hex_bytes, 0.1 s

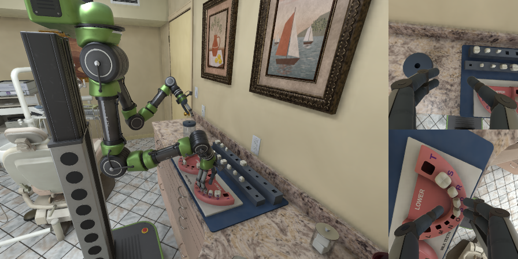R 66 545 683, -3 99 -10, -66 -9 -75, 35, tips 0 -26 145, 12 26 147, -12 25 146. L -23 366 1223, 46 87 19, 36 1 -93, 52, tips 0 35 145, 12 -34 147, -12 -34 147. Base. Camera 634, 0 37 93, 100 -1 0

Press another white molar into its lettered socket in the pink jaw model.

8317207A680E81B72B8F580080480C80080080080080080080080080080080080095D800800800800800800800800800800800800
